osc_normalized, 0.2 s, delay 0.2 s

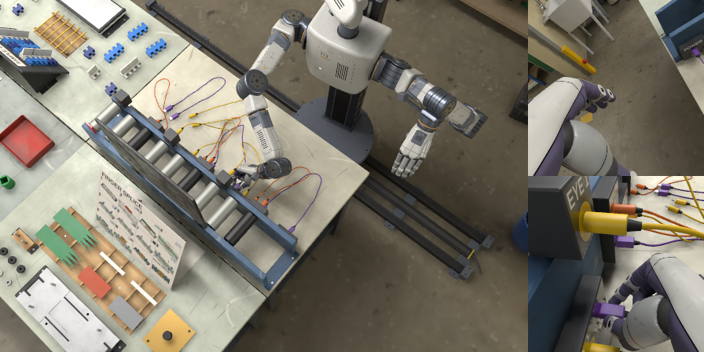R 700 -101 57, 59 -16 -79, -29 -96 -3, 1, tips 13 36 123, 15 60 126, 6 45 62, -10 43 56, -22 42 51. L 448 399 418, 0 0 -100, -100 0 0, 96, tips 15 12 123, 21 -106 124, 4 -106 125, -13 -107 122, -28 -104 102. Base. Camera 1215 407 1880, -31 -22 -93, -52 85 -3

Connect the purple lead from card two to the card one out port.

[-0.015, 0.003, 0.020, 0.000, 0.000, 0.000, 0.86, -0.009, -0.053, 0.011, -0.009, 0.055, 0.011, 0.000, 0.000, 0.000, 0.000, 0.000, 0.000, 0.000, 0.000, 0.000, 0.000, 0.000, 0.000, 0.000, 0.000, 0.000, -1.00, 0.000, 0.000, 0.000, 0.000, 0.000, 0.000, 0.000, 0.000, 0.000, 0.000, 0.000, 0.000, 0.000, 0.000, 0.000, 0.000, 0.000, 0.000]
